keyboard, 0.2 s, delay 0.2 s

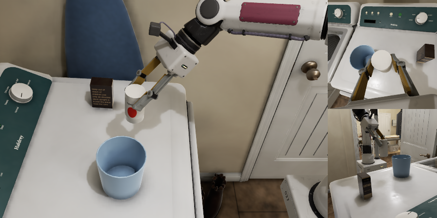R -70 551 562, -67 70 -24, -38 -4 93, 51. Camera 1766, 0 73 68, 100 0 0

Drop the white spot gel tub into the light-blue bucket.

> a9 r1 s36 k1 e5 x4
